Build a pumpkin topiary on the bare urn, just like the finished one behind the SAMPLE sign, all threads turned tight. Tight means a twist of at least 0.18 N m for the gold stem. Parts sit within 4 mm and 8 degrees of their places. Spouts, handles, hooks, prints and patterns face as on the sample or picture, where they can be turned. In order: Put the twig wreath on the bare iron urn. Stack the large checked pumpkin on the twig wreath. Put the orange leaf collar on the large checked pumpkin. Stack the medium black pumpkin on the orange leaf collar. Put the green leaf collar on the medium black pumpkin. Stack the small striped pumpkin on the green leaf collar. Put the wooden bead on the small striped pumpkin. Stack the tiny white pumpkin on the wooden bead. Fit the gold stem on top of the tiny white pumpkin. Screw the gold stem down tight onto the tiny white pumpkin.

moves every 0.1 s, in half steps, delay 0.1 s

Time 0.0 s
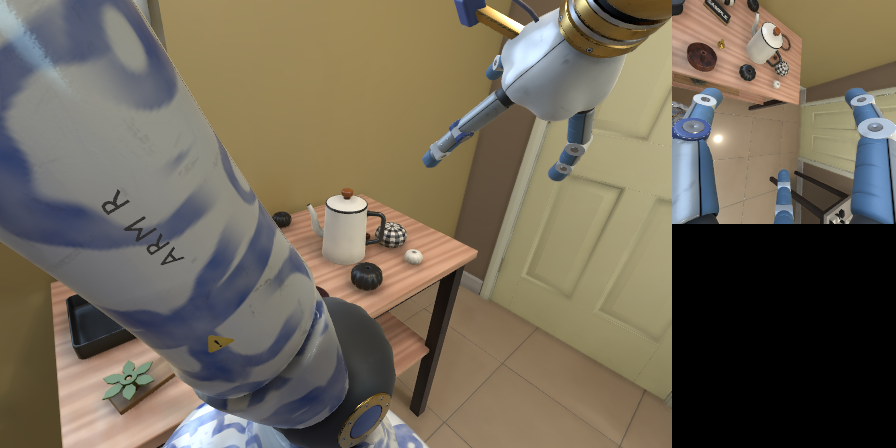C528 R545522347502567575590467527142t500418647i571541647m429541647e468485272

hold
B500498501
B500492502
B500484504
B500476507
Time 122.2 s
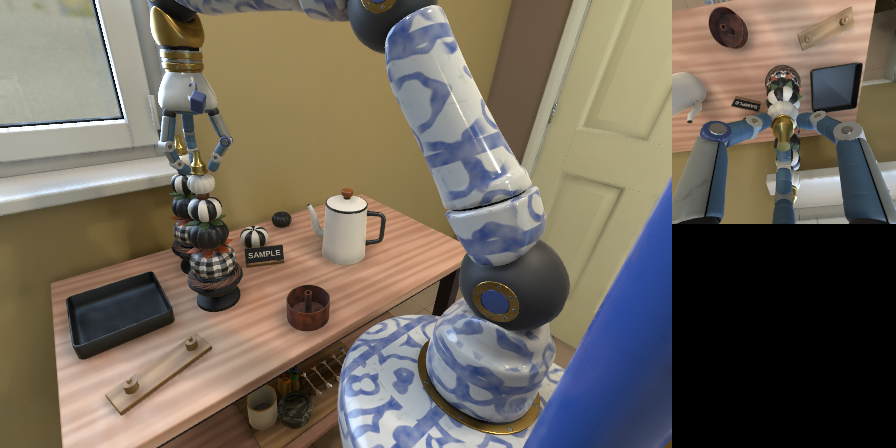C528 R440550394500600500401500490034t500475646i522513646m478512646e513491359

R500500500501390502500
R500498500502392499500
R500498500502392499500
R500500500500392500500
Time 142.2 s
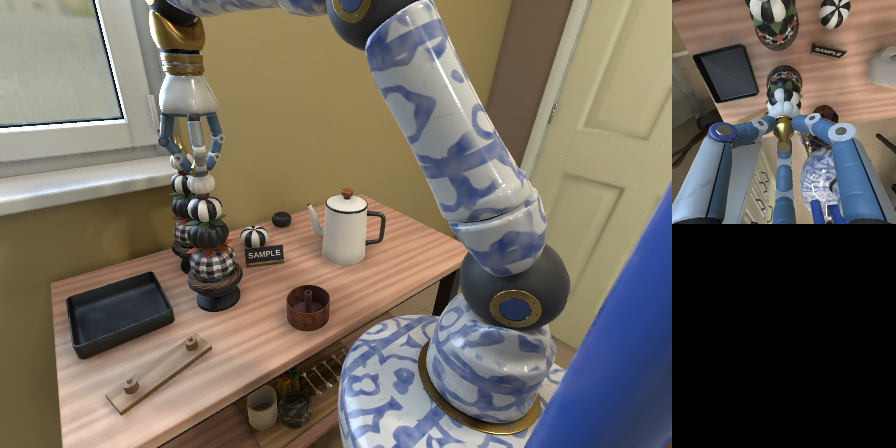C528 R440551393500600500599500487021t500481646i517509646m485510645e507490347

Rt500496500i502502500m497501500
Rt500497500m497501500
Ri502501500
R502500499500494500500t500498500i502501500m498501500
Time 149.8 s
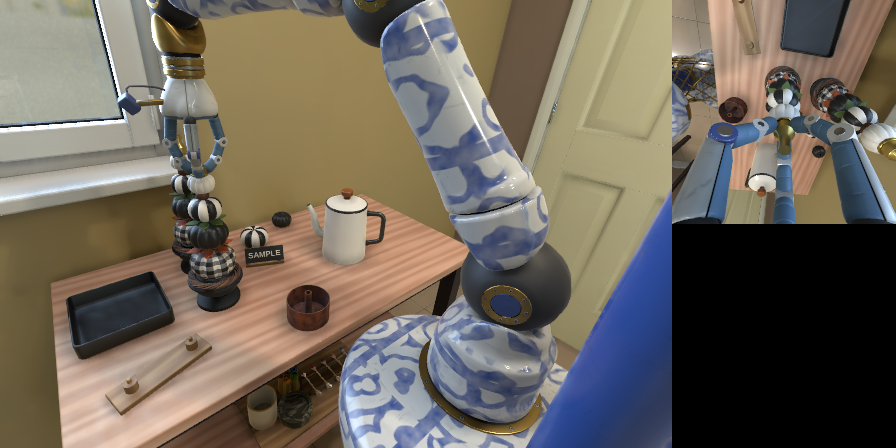C528 R440552393499600501479499598018t500483645i515508645m485509644e511489353

R498524501497600497500
R498524501499564498500
hold
hold
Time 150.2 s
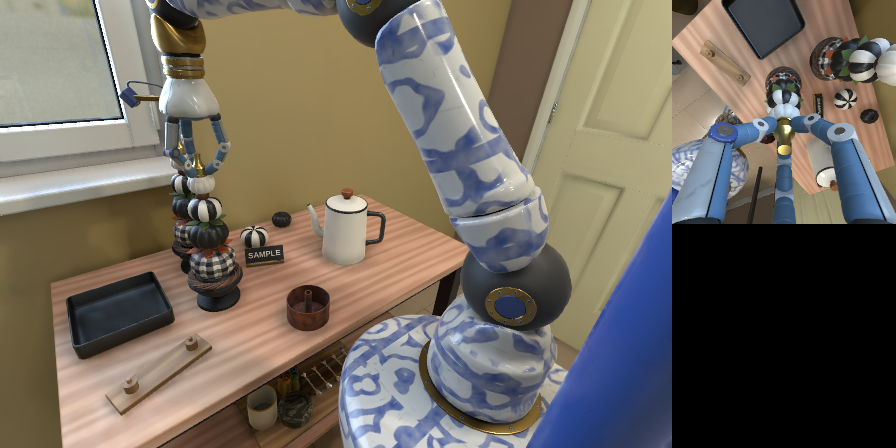C528 R440552393499600501543499590018t500483645i515508645m486509644e510489351

hold
R500524500499542498500
R500524500496586498500
R498524501496602498500
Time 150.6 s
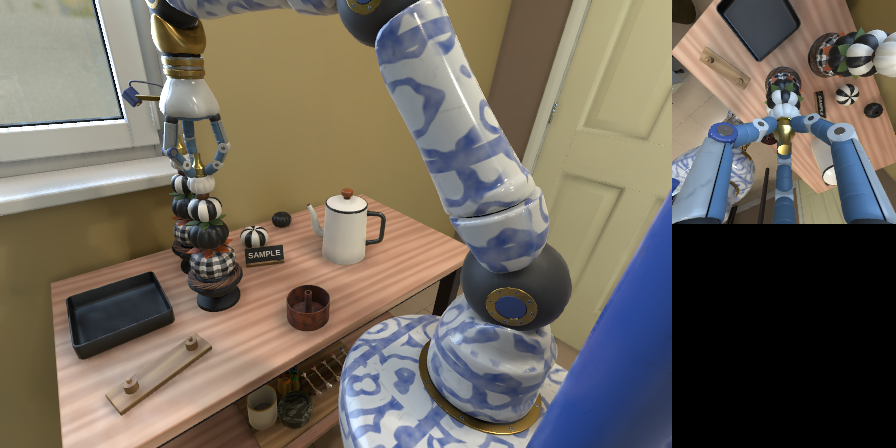C528 R440552393499600501554499584018t500483645i515508645m486509644e510489350

R498524501497604497500
R500524500499604498500
R500524500499606498500
R498524501497604500500
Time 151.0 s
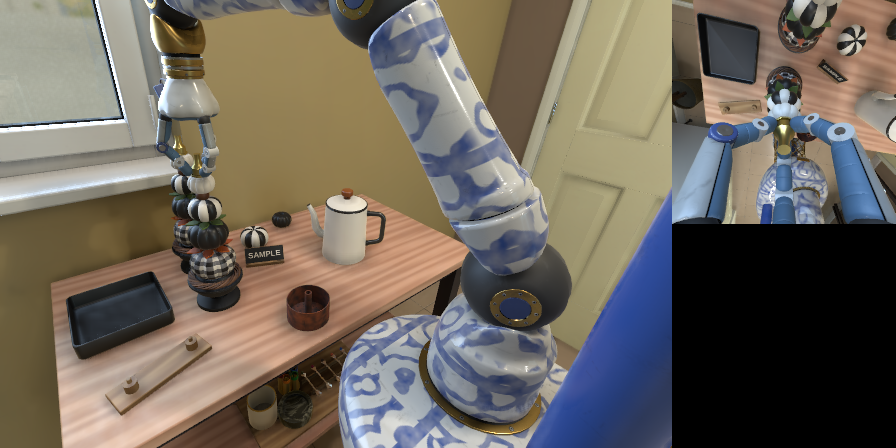C528 R440552393499600501597500525018t500482645i515508644m486508644e508490348

R498524501496598498500
R497524500497564497500
hold
hold
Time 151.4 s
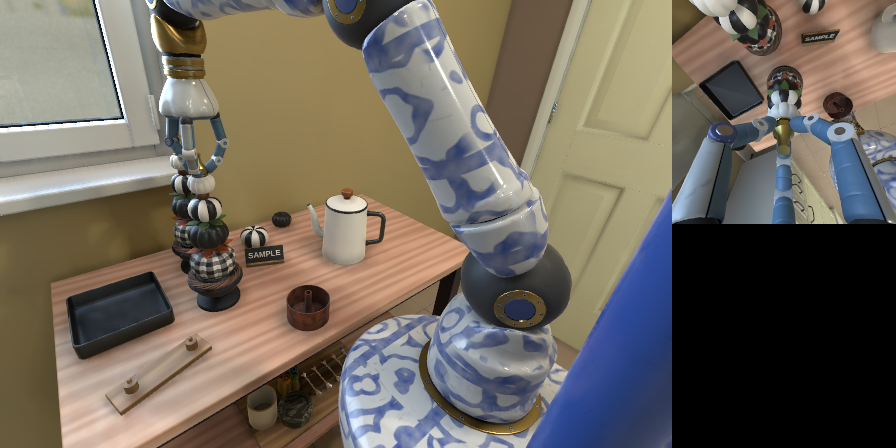C528 R440552394500600500593500462018t500482645i515508644m486508644e506490346

hold
R500520500t500505498i493497498m506496498
R500516500t500499500i499500500m501500500
R500512500i501500500m499500500
R498508501t500499500i501501500m499501500
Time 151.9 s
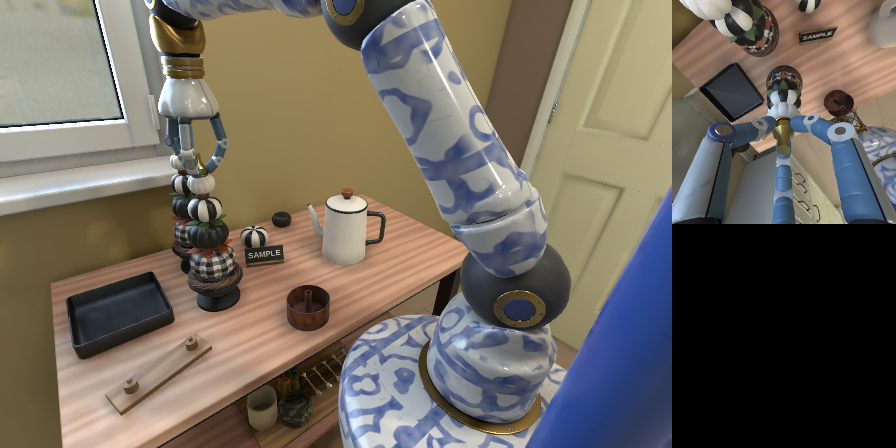C528 R440552393500600500592500461020t500481645i516508644m485508644e506490346

R498502501t500498500i502501500m498501500
R500498500t500497500i502502500m498502500
R500494500t500497500i502501500m498501500
R500492500500496500500
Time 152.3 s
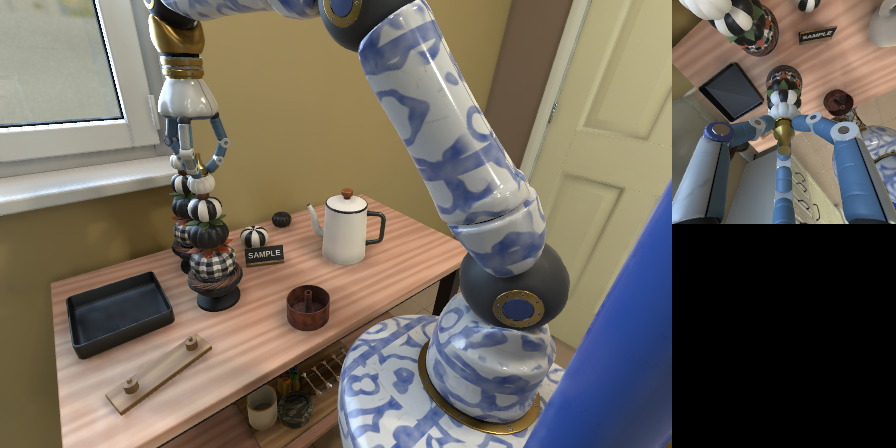C528 R440552394501600500592499461025t500479645i518509644m483510644e506491346

R500494500501472502500t500498501i502502501m497501501
R500498500501442502500t500498501i503502502m497502502
R502500499500418500500t500498501i503502502
R500502500500404500500i502502501m498501501
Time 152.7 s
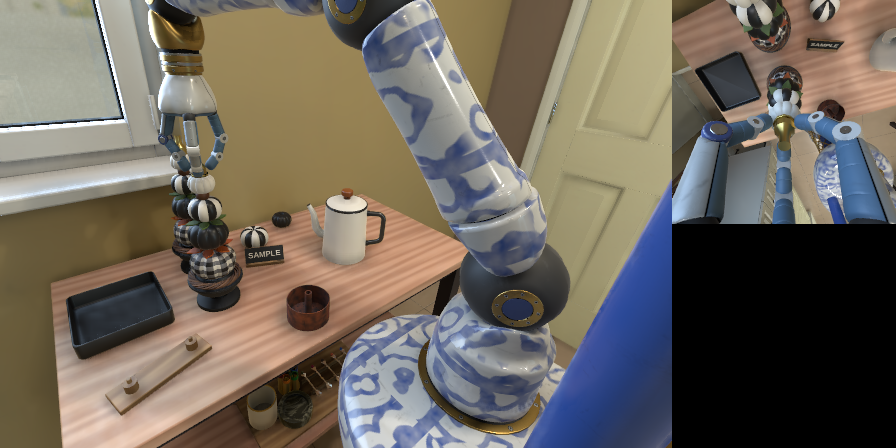C528 R440551393500600500599500489031t500476646i520511646m480512646e507490347

R500500500500398500500
R501500502500396500500t500499500
R501500502501398502500
R500500500501398502500
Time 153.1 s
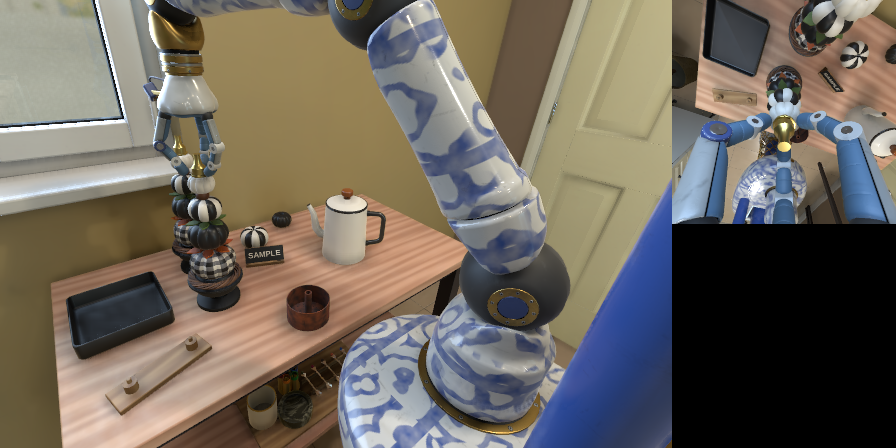C528 R440551394500600500581500559034t500475646i522513646m479512646e508490349

R502500499500396500500
R500500500500396500500
R500500500500396500500
R500500500500398500500
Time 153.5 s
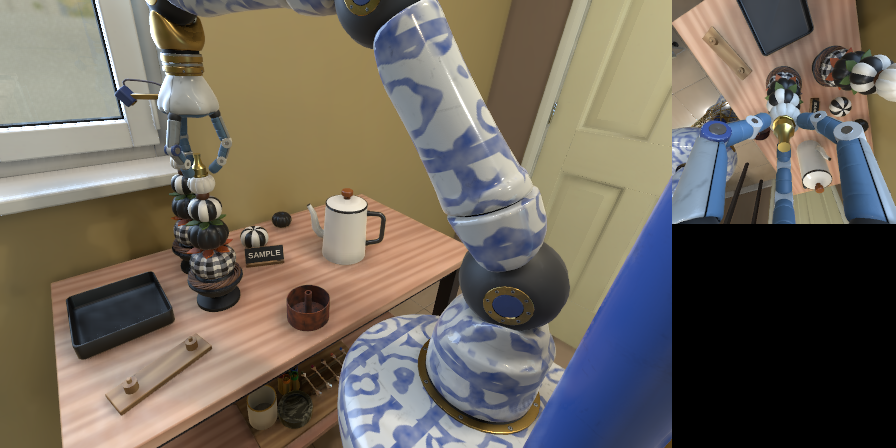C528 R440551394500600500517500598034t500475646i522513646m479512646e510490351

R500500500500398500500e510502518
R500500500500396500500
R501500502501396502500
R500500500501396502500
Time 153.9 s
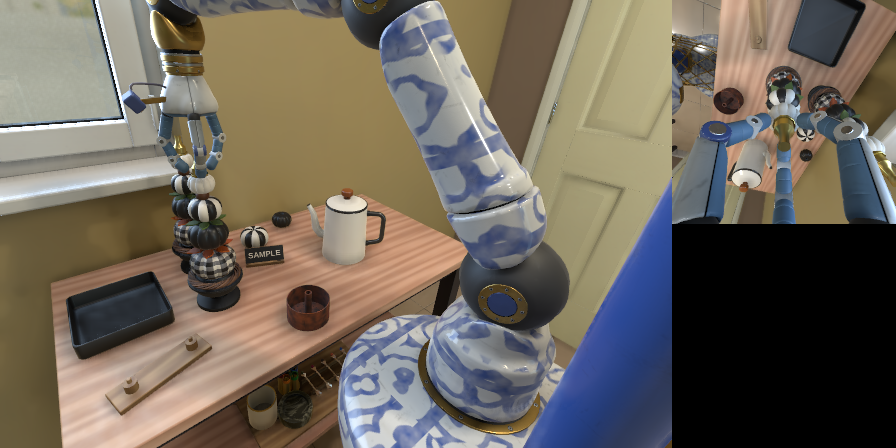C528 R440551394500600500445500583034t500475646i522513646m478512646e511490355

R500500500500396500500
R500500500500398500500
R500500500500398500500
R502500499502396499500
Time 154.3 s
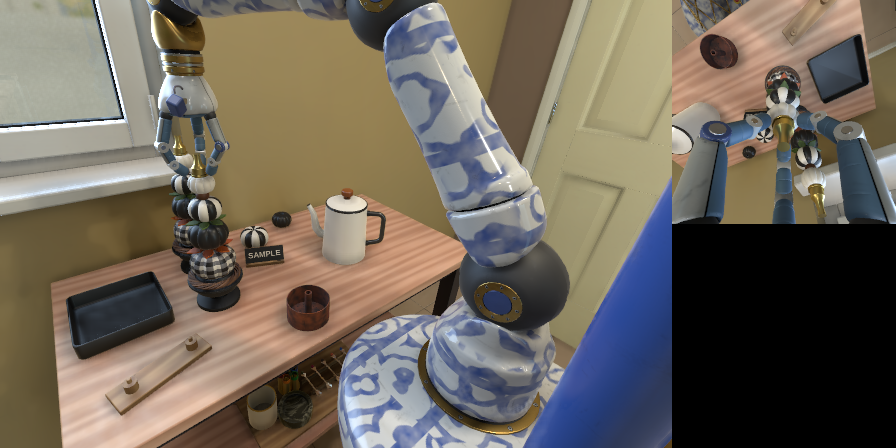C528 R440551394499600500403500523034t500475646i522513646m478512646e513490357

R500500500502396499500
R500500500500398500500
R500500500500398500500
R500500500501398502500t500502500i498499500m502499500
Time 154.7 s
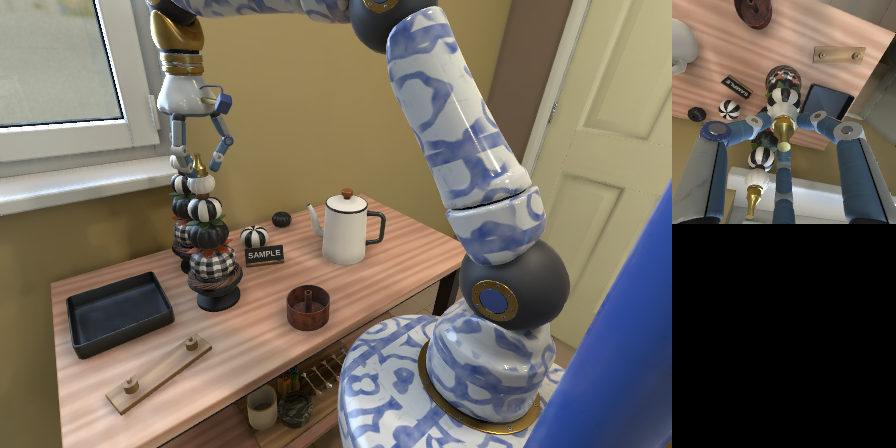C528 R440551393500600500414500449034t500475646i522513646m478512646e514491360

R500500500501408502500t500508500i493496500m507496500
R501498502500426500500t500507500i495497500m505497500
R500500500500458500500t500504499i495497498m505497498
R500500500500490500500t500507497i490494495m510494495
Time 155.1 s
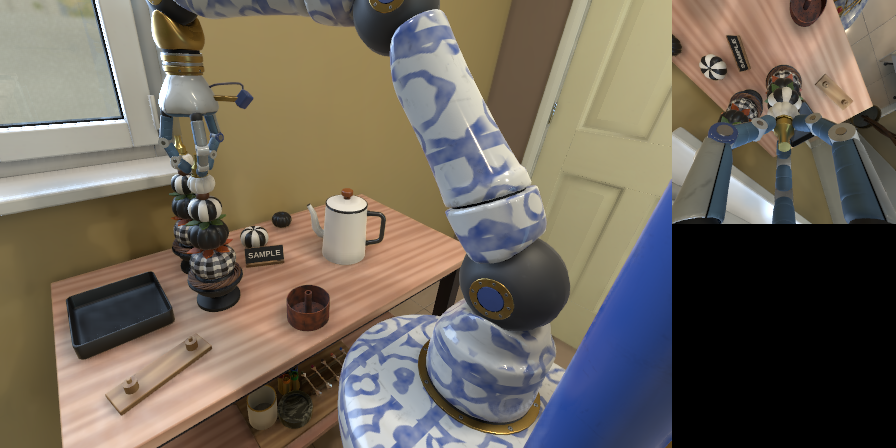C528 R440551394500600500458500409022t500481647i517510646m483509647e515491362

R502500499500504500500t500511494i486492492m515492492
R500504500500510500500t500511495i487492493
R500508500500518500500i488493494
R500514500500526500500t500509496m513493493
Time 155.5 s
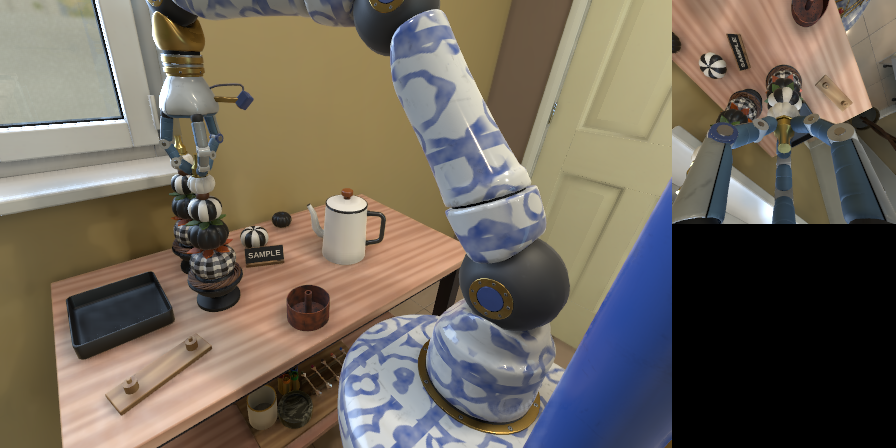C528 R440552394500600500455500411018t500483645i515508645m485508645e515491362

R500522500500532500500m512492494
R500526500499540498500i487495494
R500526500499558498500
R498526501499576498500
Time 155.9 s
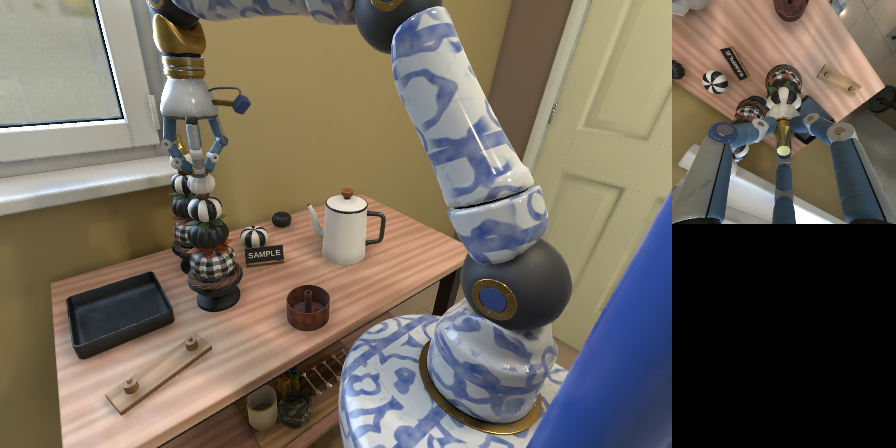C528 R440552393499600500434500425018t500483645i515507644m485508645e515491361

R498526501499586498500
R498526501497588497500
R498526501496588498500
R498526501497590497500
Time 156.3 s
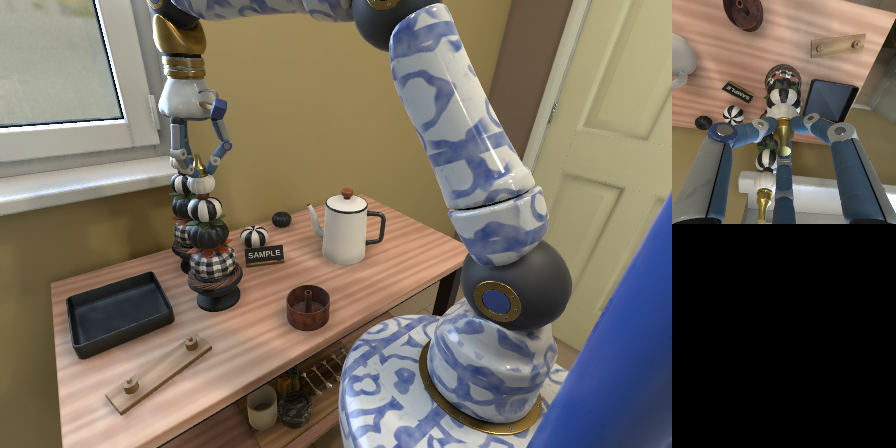C528 R440552393499600500403499477018t500483645i515507644m486509644e514490359

R500524500497590497500
R500524500499582498500
R500524500499552498500
R500524500497522497500
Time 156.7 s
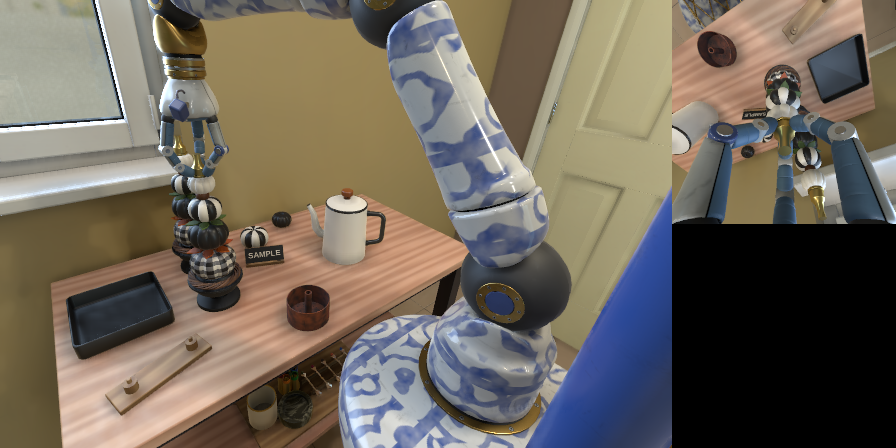C528 R440552393498600501406498535018t500483644i516506644m487510644e513490356

hold
hold
R498524501499528498500
R500524503497556497500
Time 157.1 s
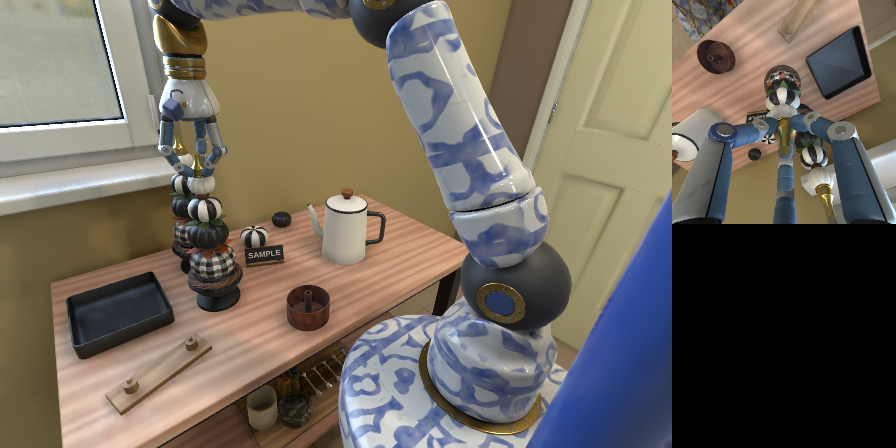C528 R440552394498600500409498541018t500483644i517506644m487510644e513490356

R501524502497570497500
R500524500497572497500
R500524500497572497500
R500524500497570497500
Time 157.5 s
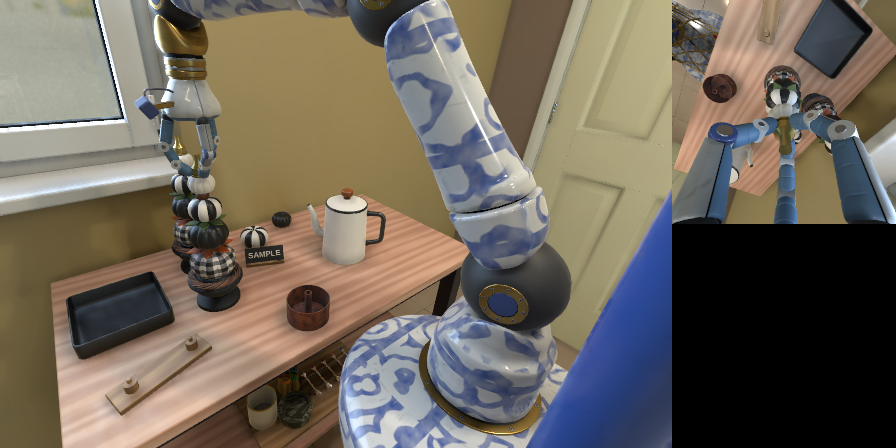C528 R440553394498600500439499579018t500483644i518504644m489512644e512489355

R500524500497572497500
R502524499497568497500
R500524500499542496500
R500522500499518496500
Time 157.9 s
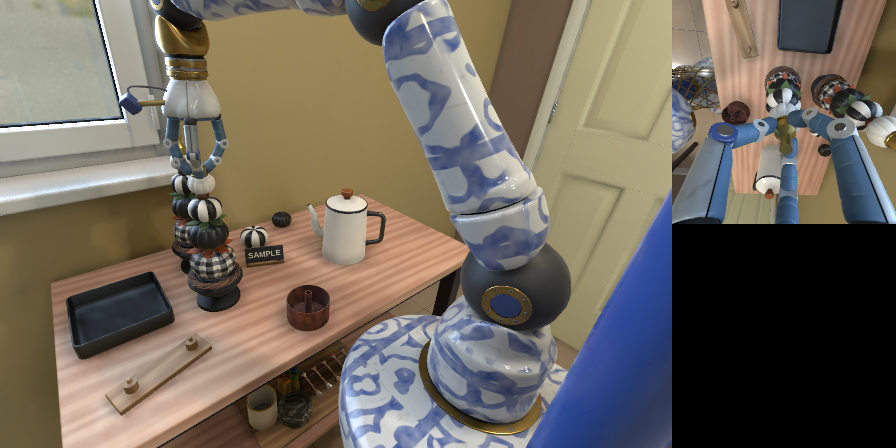C528 R441553394498600501481499598019t500483644i520501644m492514644e512489353

hold
hold
R498520501t500504499i491499498m503494498
R498516501t500501500i499500500m500500501
R499512498t500499500i501501500m499501500
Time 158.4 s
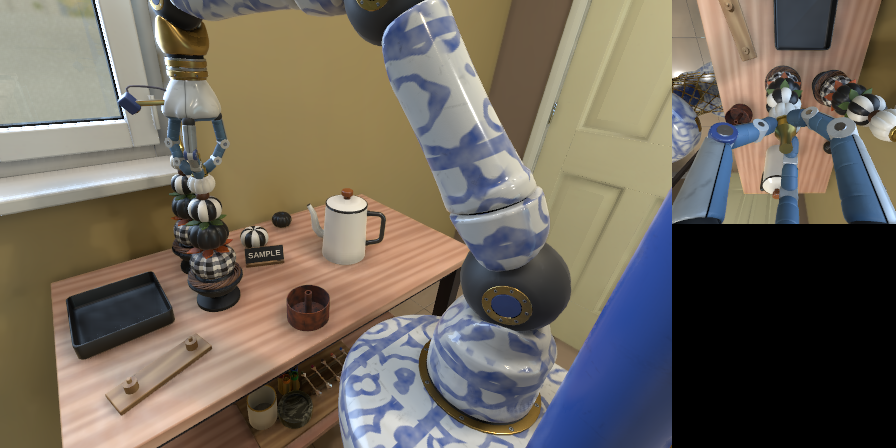C528 R441553394499600501484499599020t500483645i521500644m492514643e512489353

R499508498t500498500m498501500
R498504501t500497500i501502500m497501500
R498496501t500496500i502502500m496501500
R500486500t500492501i505507502m489502502
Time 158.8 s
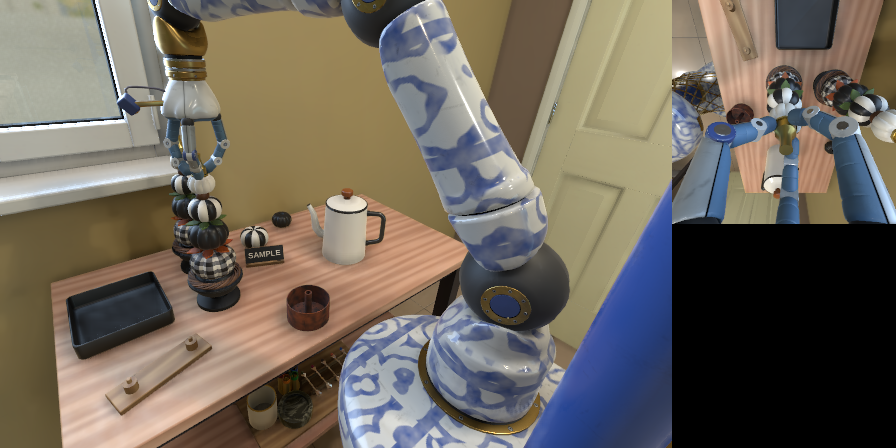C528 R441553394500600500485500599024t500481644i522501643m491516643e511489353

R502474499501500502500i502509502m490499502
R507462496502500506500t500490501i505511502m487501502
R515454492505500509500t500487501i509512501m485503501
R526454485510500518500i508508501m488503501
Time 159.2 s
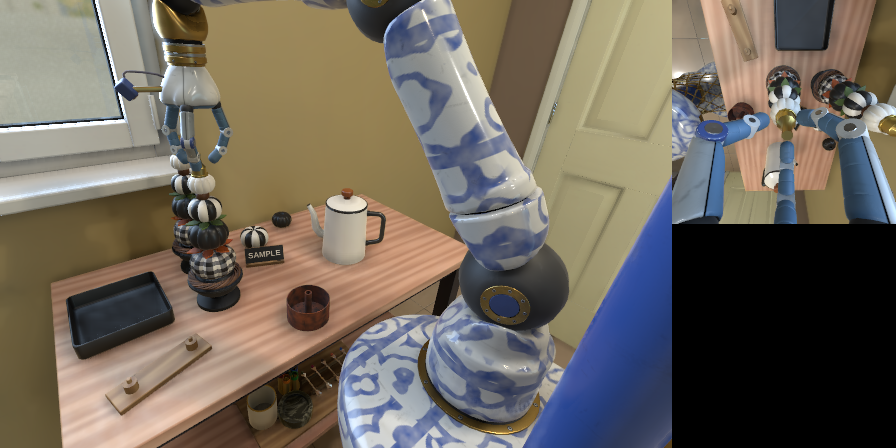C528 R441547393497600501485498599041t500471646i527512646m478516646e513488352

R537458478514500525500m492502501
R544460474515502526500i501502501
R543462476515500526500
R540464476515500526500i500501500m499500500
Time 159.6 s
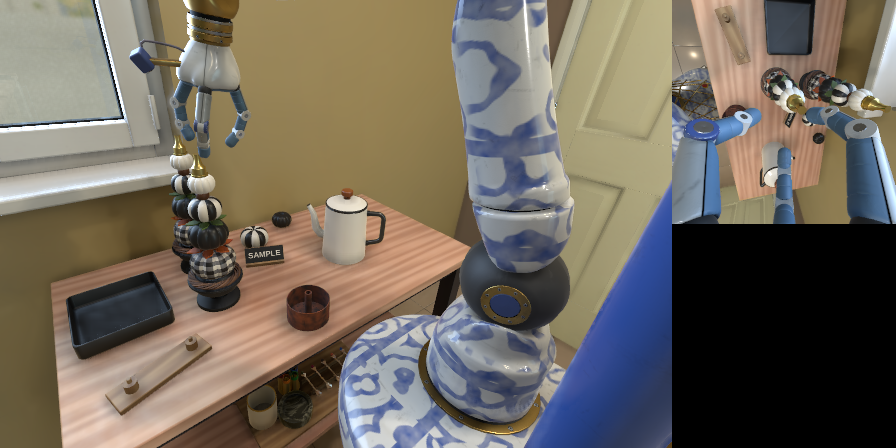C528 R448538389480597512487485598059t500462646i533518647m468519647e529479342

R537466478514500525500
R531474484512500519500
R519484491508500512500
R507492496
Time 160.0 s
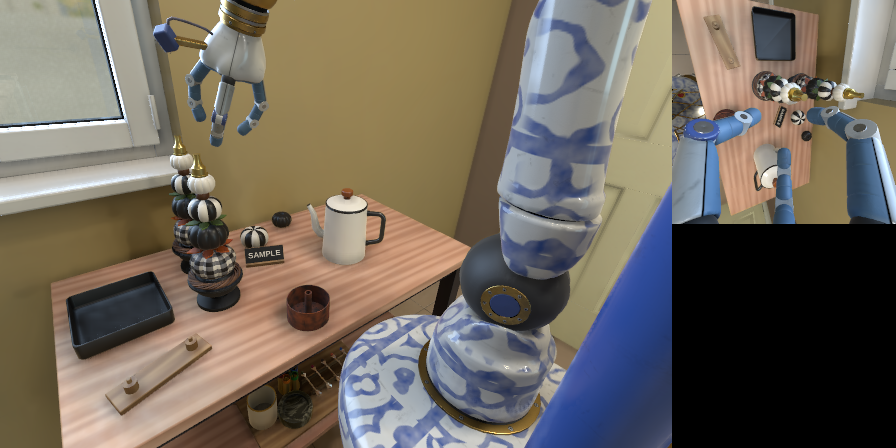C528 R455531385464591521490474596059t500462646i533519647m467519647e546475331

R502498499
hold
hold
hold
